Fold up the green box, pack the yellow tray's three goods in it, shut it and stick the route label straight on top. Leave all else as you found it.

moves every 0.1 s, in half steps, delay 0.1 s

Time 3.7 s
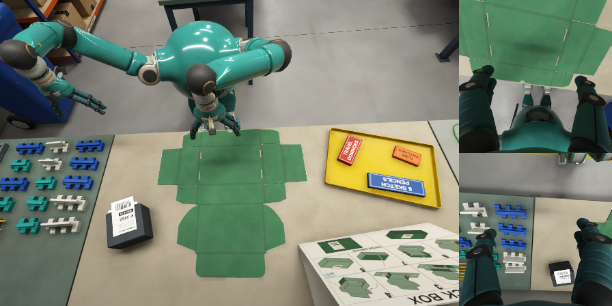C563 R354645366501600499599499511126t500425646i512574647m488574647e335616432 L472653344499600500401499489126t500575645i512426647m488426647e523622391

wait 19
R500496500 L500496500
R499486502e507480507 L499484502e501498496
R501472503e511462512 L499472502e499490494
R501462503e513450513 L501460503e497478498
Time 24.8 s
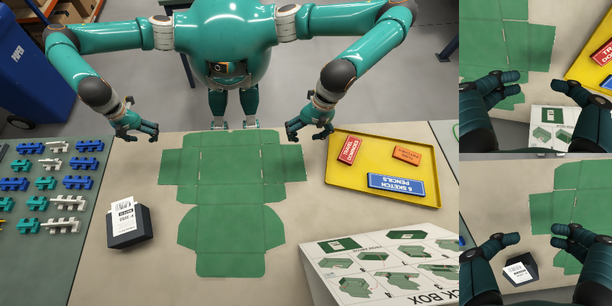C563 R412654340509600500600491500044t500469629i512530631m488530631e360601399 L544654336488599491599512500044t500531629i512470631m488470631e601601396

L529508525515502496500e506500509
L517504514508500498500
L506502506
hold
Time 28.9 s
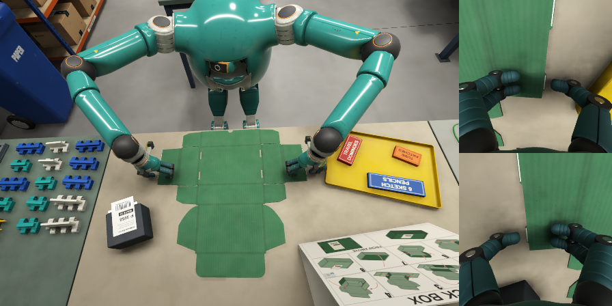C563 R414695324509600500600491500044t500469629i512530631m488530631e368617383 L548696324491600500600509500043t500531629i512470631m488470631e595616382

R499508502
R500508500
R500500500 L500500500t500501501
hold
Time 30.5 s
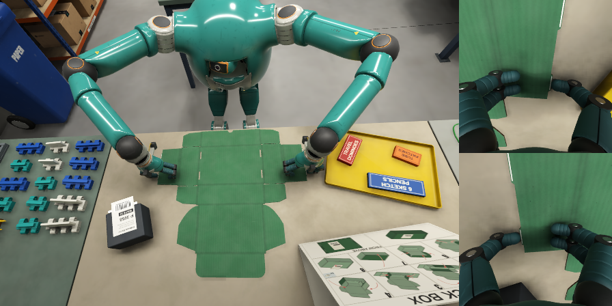C563 R417696324509600500600491500044t500469629i512530631m488530631e369617382 L545696324491600500600509500045t500532629i512470631m488470631e594616382

R517504500t500501501 L484500499t500498500
R514496500t500503501 L486494500t500496500
R512488501t500505501 L488486499t500494499
R512478501t500507499 L490476500t500492498
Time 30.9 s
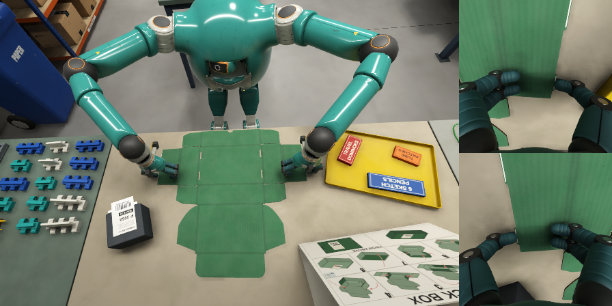C563 R418696324508600500600492500049t500463631i512530631m488530631e370617381 L544695324491600500600509500049t500537631i512470631m488470631e593616381

R512472501t500510498 L490470500t500491498
R514472500t500511497 L486472500t500489497
R517474500t500512496 L484474499
R520474499t500513495 L481474499t500487496
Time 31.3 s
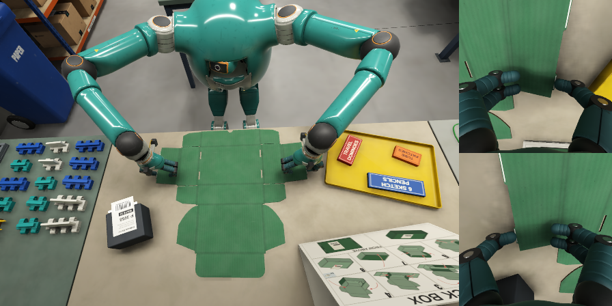C563 R419690324508600500600492500050t500463632i512530631m488530631e370615382 L543690324491600500600509500049t500537631i512470631m488470631e593615381

R523476498t500514495 L477476499t500487496
R527478499t500514495 L473478501t500486495
R530482499t500514495 L471482500t500486496
R534486499t500515495 L468486500t500486496e485490490
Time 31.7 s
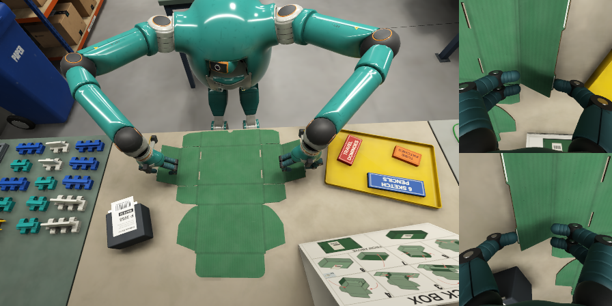C563 R421685324508600500600492499047t500465630i512530631m488530631e370613381 L540684324492600500600508500047t500535629i512470631m488470631e592612381

R532488500 L471488500t500486497e489488495
R510480500t500513498e504486501 L491480499t500488499
R489476495 L512476496
R500484471t500500502 L502484472t500501502
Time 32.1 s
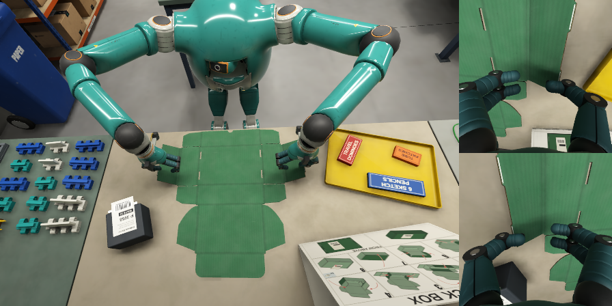C563 R424680323509600500600491500034t500478625i512530631m488530631e372611381 L538679324491600500600509500034t500522626i512470631m488470631e590610380

R526504447t500492504 L474504449t500508503
R539520435t500490504 L460518434t500510503
R541526436t500492502 L459524436
R537540453 L462542453
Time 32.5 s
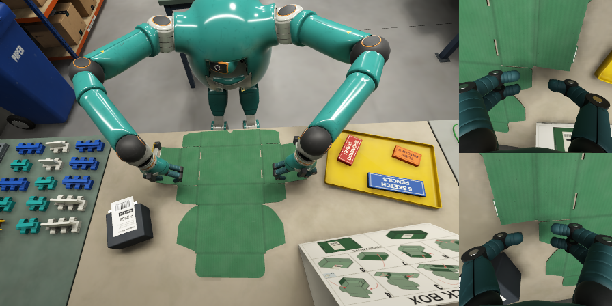C563 R429681312509600500600491500041t500472629i512530631m488530631e379613375 L533680313490600500600510500041t500528629i512470631m488470631e583612375

R530552470 L470554470
R517540485e522516486 L483538486e479514488
hold
hold
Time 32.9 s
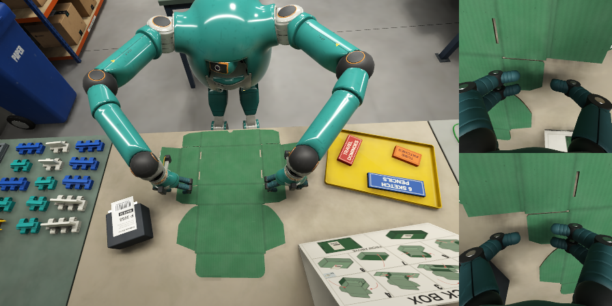C563 R434689306509600500600491500043t500469629i512530631m488530631e389619369 L527689307490600500600510500043t500531630i512470631m488470631e574618368

L502500501
R500504500 L501504498
R503516499 L498516499
R504530501 L494528501
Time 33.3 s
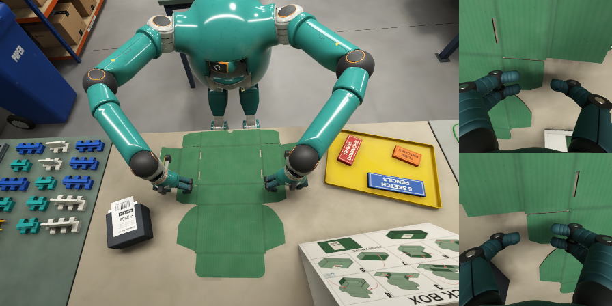C563 R434690307509600500600491500043t500469629i512530631m488530631e389618369 L527689307490600500600510500043t500531630i512470631m488470631e574617368

R504536501 L494536501
R506534502 L494536498
R509520501 L491522499
R513508502 L486506500
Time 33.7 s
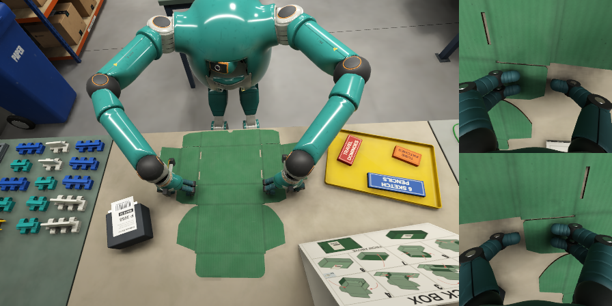C563 R436696307509600500600491500043t500469629i512530631m488530631e389622368 L526696307490600500600510500043t500531629i512470631m488470631e573621367

R516506501 L483502500
R517504500t500500501 L483502500
R517504500501500498500 L483502500
R519504501 L481502499t500499500
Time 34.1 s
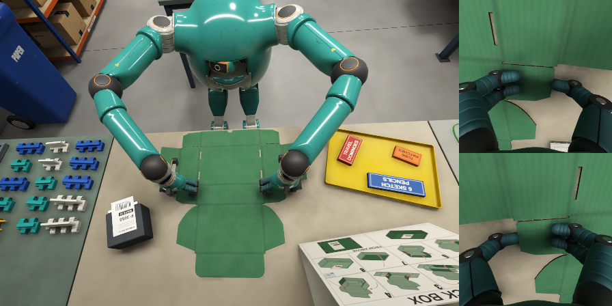C563 R438696307509600500600491500046t500466629i512530631m488530631e391622367 L523696307491600500600509500046t500533630i512470631m488470631e571621366

R517498500t500504501 L484494499
R514488500t500507501 L487486501t500494499
R513480502t500509500 L488478499t500492498
R513472502t500511498 L488470499t500490497
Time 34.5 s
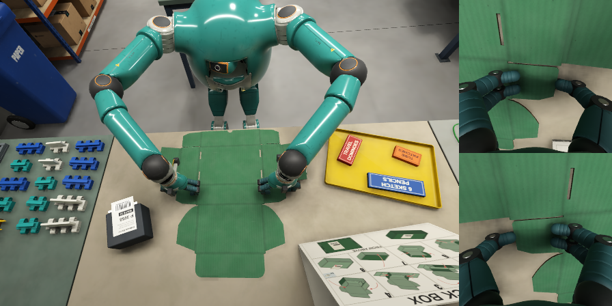C563 R439695307509600500600491499051t500462632i512530631m488530631e392622367 L522694307491600500600509500050t500538631i512470631m488470631e570621366

R516470501t500512497e507478500 L484468502t500489497
R519472501t500513496 L482472502t500488496e491482499
R522474500t500514495 L477476502t500487496e487480498
R524476500t500515494 L476478500t500486496e488484499
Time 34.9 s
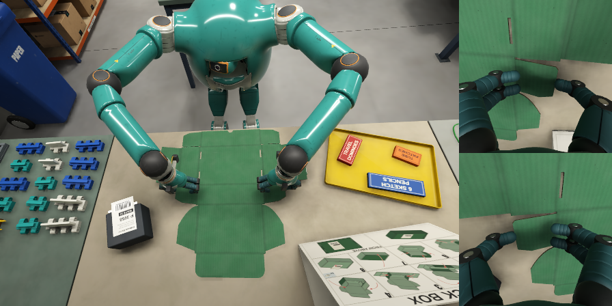C563 R440689307508600500600492499050t500463632i512530631m488530631e392618367 L521688307491600500600509500049t500537630i512470631m488470631e570618366

R529478500t500516494 L473482501t500486496e486492495
R533482501t500515494 L470484501t500486496e488496497
R536486500t500515495 L468488500t500486497
R536492500502498494500 L468494500501500506500t500488499
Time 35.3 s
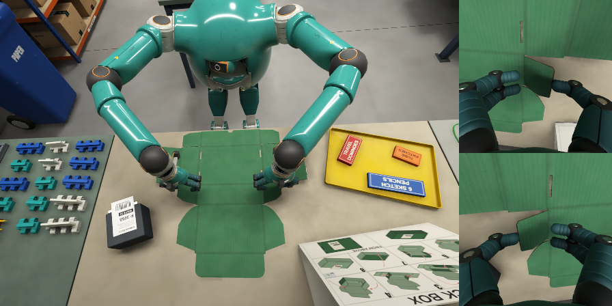C563 R443683307508600499600492499043t500469626i512530631m488530631e394615367 L518682307491600499600509500043t500530626i512470631m488470631e568615366

R536492500501498484500t500509501 L466492501500500517500
R533490501500498471500t500503503 L466488501501502530500t500497504
R530490499501500462500t500499505 L470490501503502536500t500502506
R529492500501500462500t500495507 L471494500501500537500t500505506
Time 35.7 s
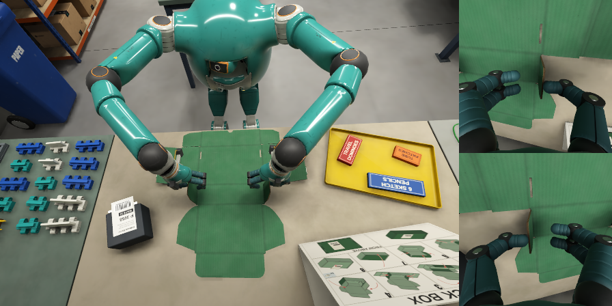C563 R450679307523597499597477500031t500481623i512530631m488530631e394615367 L511678307477597500597523500032t500519624i512470631m488470631e569615366

R527502499501500467500t500492508 L471504500500500532500t500508506
R527512499501500474500t500490508 L476514500500500524500t500510506
R516512498501500484500t500490505 L486516500500500514500t500511505
R507500500t500492502 L494502498500500507500t500508502
